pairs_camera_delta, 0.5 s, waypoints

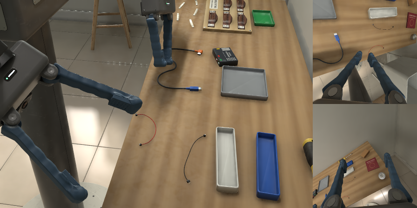R -63 53 459, 82 56 13, -43 75 -51, 124. L 17 -112 935, 8 97 21, -47 23 -85, 20. Camera 607, 0 -80 -60

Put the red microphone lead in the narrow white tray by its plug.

R: position x=+0 y=+0 z=+0 rotation rx=+0.1 ry=+0.0 rz=-0.1 | L: position x=-56 y=+84 z=+3 rotation rx=+16.4 ry=-25.3 rz=-18.6
